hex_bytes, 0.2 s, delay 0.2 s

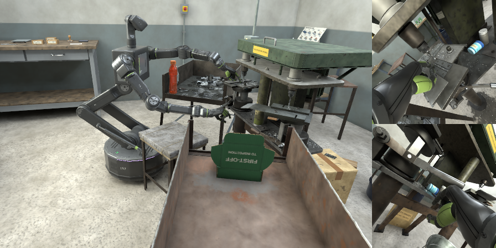R 295 650 1528, 74 67 0, 67 -74 -3, 16, tips 15 25 124, 15 69 125, 6 44 75, -10 40 66, -21 39 60. L 339 451 1734, 17 99 -1, -99 17 1, 0, tips 33 -78 94, 29 -110 121, 5 -40 64, -10 -38 59, -22 -38 54. Base. Camera 1253, 1 41 91, 100 -2 0

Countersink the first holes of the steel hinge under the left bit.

800800800800800800D3C800800800800800800800800800800800800800800800800800800800800800FFF800800800800800800800800800800800800800800800800800800
